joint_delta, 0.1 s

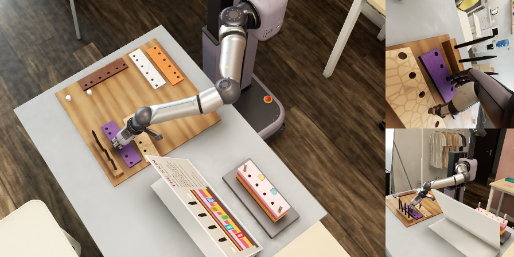R joints 91 36 -78 83 88 -43 -38, 118 -684 38, -34 13 -93, 1 -99 -14, 65, tips 13 1 104, 18 78 105, 3 78 105, -10 78 102. Torso joints 735. Base. Camera 865 -874 1576, -37 24 -90, 58 81 -2

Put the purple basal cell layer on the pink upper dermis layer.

R543520489512542499457499t500500500i500499499m500500500r500500500 B500500500
